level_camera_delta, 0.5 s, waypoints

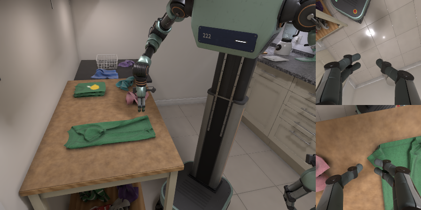R -70 566 935, 0 100 -1, 14 -1 -99, 26, tips 0 -22 145, 12 21 146, -12 21 147. L 427 479 298, 0 100 0, 96 0 -27, 35, tips 0 27 145, 12 -26 147, -12 -26 146. Base. Camera 632, 3 50 87, 100 -5 0

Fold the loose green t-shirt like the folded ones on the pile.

R504538492498500500499t500500500i500499501m500500501 L500500500500500500501t500500500i500500500m500500500 B500500500
